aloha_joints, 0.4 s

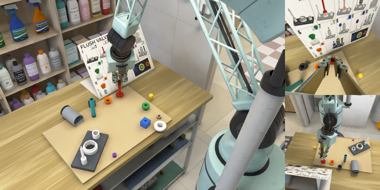R joints -12 32 130 -83 14 -57, 694 54 117, 32 -19 -93, -50 -87 0, 14. Torso joints 156. Camera -122 676 946, 53 -52 -67, -68 -74 3
[-0.208, 0.551, 2.274, -1.452, 0.253, -0.997, 0.08, 0.156]

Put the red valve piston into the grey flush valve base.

[-0.208, 0.545, 2.271, -1.422, 0.254, -1.029, 0.07, 0.194]
